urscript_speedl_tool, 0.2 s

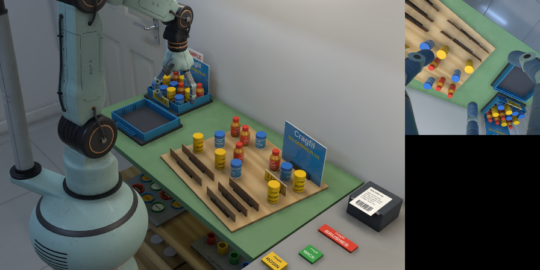R -75 742 1368, 0 100 0, -65 0 76, 109, tips 0 -65 147, 53 31 147, -53 31 147. Base. Camera 1064, 0 55 83, 100 0 0

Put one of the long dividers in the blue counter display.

speedl(in_tool([-0.007, 0.023, 0.094, 0.00, 0.01, 0.64]), a=5)
rq_move(93)
set_thumb([0.000, 0.028, 0.000])
set_index([-0.033, -0.017, -0.001])
set_middle([0.033, -0.017, -0.001])
set_base([0.000, 0.000, 0.00])
